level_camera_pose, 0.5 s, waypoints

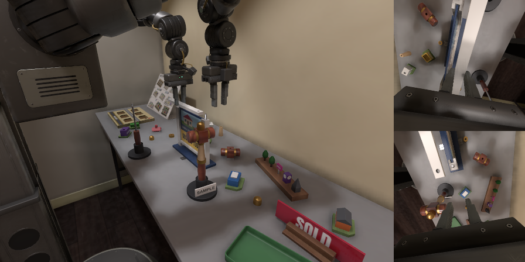R 72 186 687, 0 100 0, 85 0 53, 30. L -78 227 861, 0 100 1, -84 1 -54, 23. Camera 489, -1 39 92, 100 3 0
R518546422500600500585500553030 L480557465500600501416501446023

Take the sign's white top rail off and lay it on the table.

L464592453500600500416500446000
